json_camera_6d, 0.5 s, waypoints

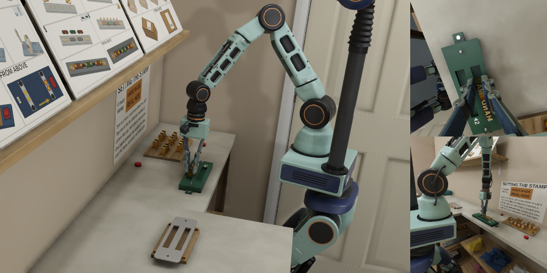R -50 109 1979, -9 94 34, -98 -15 15, 15. Base. Camera 1665, 10 -93 -35
{"arm": {"position": [-0.050, 0.109, 1.979], "rotation": [-0.189, 0.320, -0.928, -0.978, -0.152, 0.146], "gripper": 0.015}, "base": [0.000, 0.000, 0.000]}

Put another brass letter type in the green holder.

{"arm": {"position": [-0.050, 0.115, 1.984], "rotation": [-0.182, 0.322, -0.929, -0.978, -0.156, 0.138], "gripper": 0.012}, "base": [0.000, 0.000, 0.000]}
